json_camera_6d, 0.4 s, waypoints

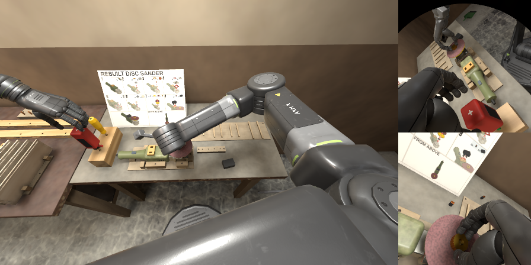R -85 48 596, -2 59 81, 13 -80 59, 21, tips 13 27 124, 24 63 125, 5 63 125, -10 42 56, -22 42 51. L -453 -19 494, 0 59 81, -100 -4 3, 62, tips 15 -8 124, 21 -85 125, 4 -86 125, -12 -86 122, -28 -88 109. Base. Head -17 53. Camera 640, 0 -59 -81
{"right": {"position": [-0.085, 0.048, 0.596], "rotation": [-0.992, -0.113, 0.063, 0.128, -0.797, 0.590], "gripper": 0.021, "thumb": [0.013, 0.027, 0.124], "index": [0.024, 0.063, 0.125], "middle": [0.005, 0.063, 0.125], "ring": [-0.010, 0.042, 0.056], "little": [-0.022, 0.042, 0.051]}, "left": {"position": [-0.453, -0.019, 0.494], "rotation": [-0.052, 0.809, -0.586, -0.999, -0.044, 0.028], "gripper": 0.062, "thumb": [0.015, -0.008, 0.124], "index": [0.021, -0.085, 0.125], "middle": [0.004, -0.086, 0.125], "ring": [-0.012, -0.086, 0.122], "little": [-0.028, -0.088, 0.109]}, "base": [0.000, 0.000, 0.000], "head": [-0.304, 0.933]}

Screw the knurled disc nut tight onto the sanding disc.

{"right": {"position": [-0.085, 0.048, 0.596], "rotation": [-0.967, -0.208, 0.146, 0.254, -0.778, 0.574], "gripper": 0.006, "thumb": [0.017, 0.047, 0.118], "index": [0.022, 0.054, 0.122], "middle": [0.006, 0.053, 0.121], "ring": [-0.010, 0.041, 0.057], "little": [-0.021, 0.042, 0.051]}, "left": {"position": [-0.454, -0.020, 0.494], "rotation": [-0.052, 0.809, -0.586, -0.999, -0.044, 0.028], "gripper": 0.063, "thumb": [0.016, -0.008, 0.124], "index": [0.021, -0.086, 0.125], "middle": [0.004, -0.086, 0.125], "ring": [-0.012, -0.086, 0.122], "little": [-0.028, -0.087, 0.109]}, "base": [0.000, 0.000, 0.000], "head": [-0.303, 0.933]}
